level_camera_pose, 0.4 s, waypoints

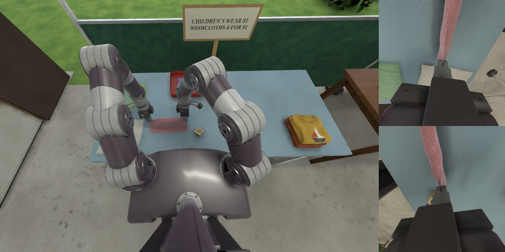R -27 731 394, 0 99 -14, -3 14 99, 2. L -253 731 383, 0 99 -14, 2 -14 -99, 2. Base. Camera 843, 0 91 42, 100 0 0
R493683348500599486497514599002 L437683346500599486502486401002 B500500500

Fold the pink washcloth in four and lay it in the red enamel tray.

R493691356500598481497519598000 L437691354501598480502480402000
